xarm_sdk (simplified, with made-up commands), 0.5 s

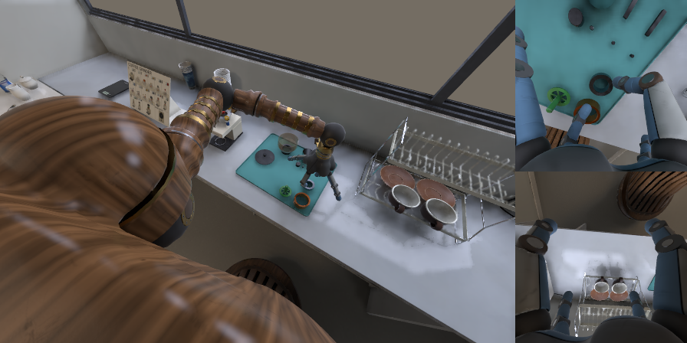R 365 -470 1302, 0 0 -100, 61 79 0, 195, tips 0 -110 179, 109 0 179, 0 109 179, -109 0 179. L 604 84 958, 0 0 -100, 97 -25 0, 65, tips 0 42 179, 146 0 158, 0 -42 179, -145 0 158. Base. Camera 94 39 1655, 47 33 -82, 57 -82 0
right.set_servo_cartesian([364.8, -470.1, 1302.4, -180.0, -0.1, 142.6])
right.set_gripper_position(850)
right.move_thumb(0.0, -109.6, 178.9)
right.move_index(109.4, 0.0, 179.0)
right.move_middle(0.0, 109.4, 179.0)
right.move_ring(-109.4, 0.0, 179.0)
left.set_servo_cartesian([603.9, 84.0, 957.9, -179.9, 0.1, 75.4])
left.set_gripper_position(283)
left.move_thumb(0.0, 42.5, 179.1)
left.move_index(145.7, 0.3, 157.7)
left.move_middle(0.0, -42.2, 178.6)
left.move_ring(-145.5, 0.0, 157.6)
base.move(0.0, 0.0, 0.0)

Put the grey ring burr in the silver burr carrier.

right.set_servo_cartesian([364.8, -470.3, 1302.3, -179.9, -0.1, 142.6])
left.set_servo_cartesian([603.8, 84.9, 924.7, -179.9, 0.1, 75.4])
left.set_gripper_position(286)
left.move_thumb(0.0, 42.4, 179.1)
left.move_index(146.0, 0.3, 158.0)
left.move_middle(0.1, -43.2, 178.6)
left.move_ring(-146.0, 0.1, 157.2)
